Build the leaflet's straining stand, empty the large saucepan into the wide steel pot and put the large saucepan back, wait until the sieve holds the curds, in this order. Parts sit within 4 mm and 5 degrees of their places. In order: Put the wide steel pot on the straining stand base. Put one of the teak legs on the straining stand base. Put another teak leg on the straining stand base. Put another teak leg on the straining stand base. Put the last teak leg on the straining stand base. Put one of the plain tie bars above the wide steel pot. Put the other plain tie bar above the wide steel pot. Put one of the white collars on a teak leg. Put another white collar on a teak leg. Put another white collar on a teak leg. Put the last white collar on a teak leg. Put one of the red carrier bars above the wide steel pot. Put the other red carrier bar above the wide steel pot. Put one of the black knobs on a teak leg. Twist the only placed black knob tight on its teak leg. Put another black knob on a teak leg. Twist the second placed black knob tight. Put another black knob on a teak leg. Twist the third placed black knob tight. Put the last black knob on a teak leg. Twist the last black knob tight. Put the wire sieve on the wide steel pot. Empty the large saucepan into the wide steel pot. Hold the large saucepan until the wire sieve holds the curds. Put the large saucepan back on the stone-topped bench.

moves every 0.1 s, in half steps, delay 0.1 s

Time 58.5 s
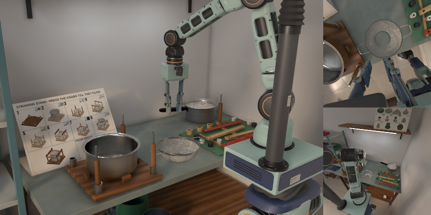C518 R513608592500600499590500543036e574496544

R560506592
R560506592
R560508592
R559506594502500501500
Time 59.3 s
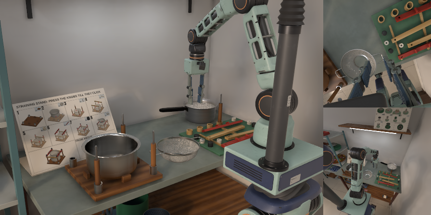C518 R539611631500600499590500543037e572501560

R560506592
R560506592
R560506592
R558508591503500499503
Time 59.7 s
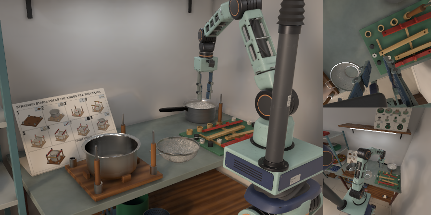C518 R553612652500600499590500543037e571507573

R558506591
R560506592
R560508592
R558508591
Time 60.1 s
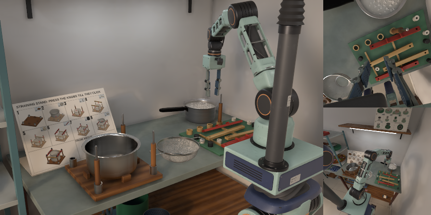C518 R566613671500600499590500543040e573516588

R552506584
R546506574
R533504554
R523502536
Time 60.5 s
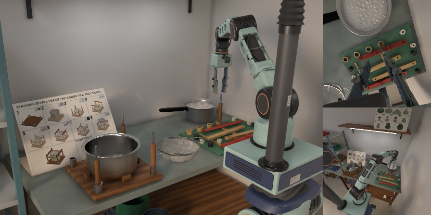C518 R578615689500600499590500543040e579530603

R510500516
hold
hold
hold
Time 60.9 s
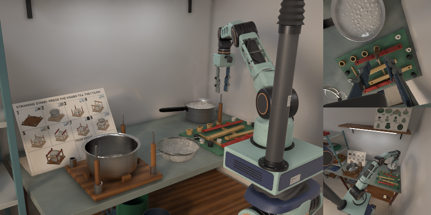C518 R581615694500600500590500543040e581535606

R500514500
R500530500500498500500
R499552502
R501568503e488520510
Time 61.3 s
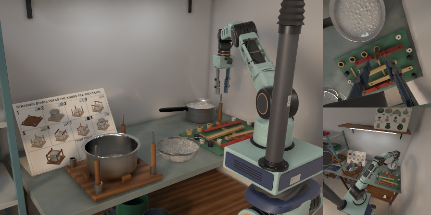C518 R581618694500600500590500543040e581535607

R500578500
R498578499
R501566498
R502550501
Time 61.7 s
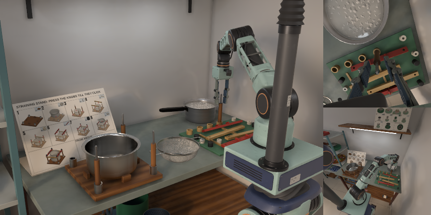C518 R581634694500600500590500544040e579540609

R500534500
R500524500
R500512500
R500506500
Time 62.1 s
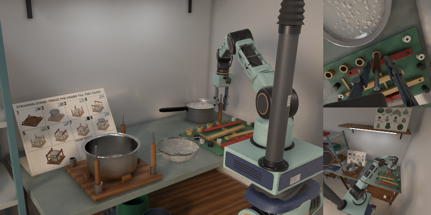C518 R581643694500600500590500543040e578543611

hold
R498500499500500500460
hold
hold
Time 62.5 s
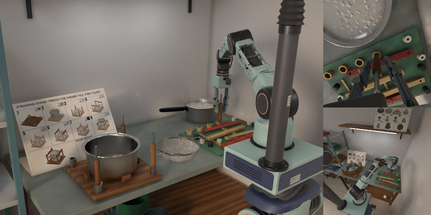C518 R581643694500600500590500543039e578544611

hold
hold
hold
hold
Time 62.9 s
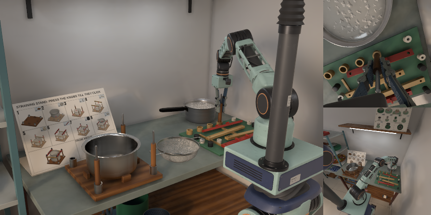C518 R581643694500600500590500543018e578544611

hold
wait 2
R500486500
R500472500
R500456500
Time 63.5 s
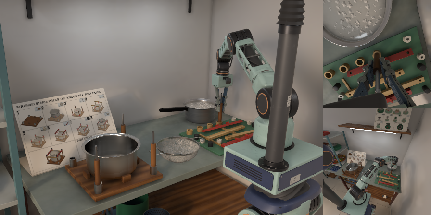C518 R581642694500600500590500543018e578543611

R500448500
R500452500
R501468498
R502484501
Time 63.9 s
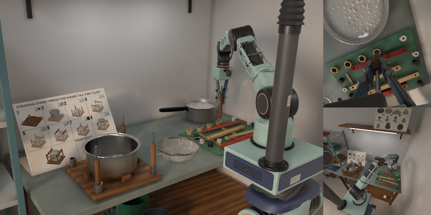C518 R581632694500600500590500543018e579539609

hold
hold
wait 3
R498500499
R497500501
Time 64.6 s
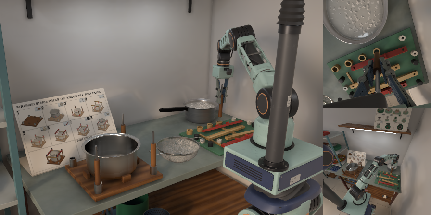C518 R581631694500600500590500543018e579539608

hold
hold
hold
hold
B500503500
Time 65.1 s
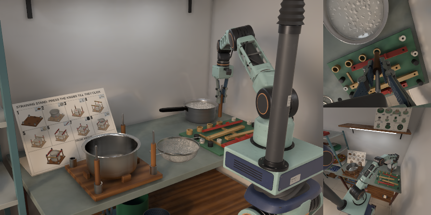C518 R581631694500600500590500543018e579539609

B500509500
B500516500
B500521500
B500526500
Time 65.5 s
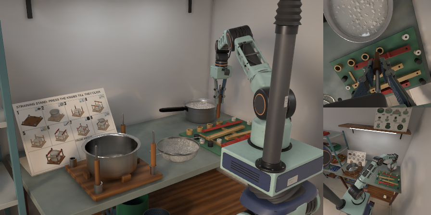C518 R577631691500600500590500543018e576539607

B500530500
B500533500
B500535500
B500535499
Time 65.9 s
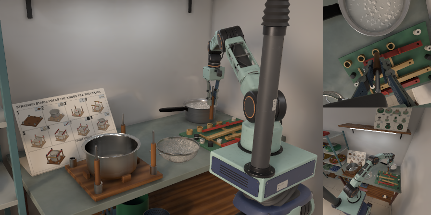C518 R566631684500600500590500543018e566539599

B500534499
B500532500
B500529500
B500525500
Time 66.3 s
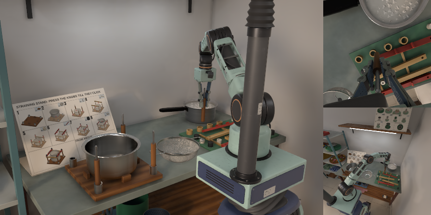C518 R554631676500600500590500543018e554539591

B500520500
B500514500
B500508500
hold
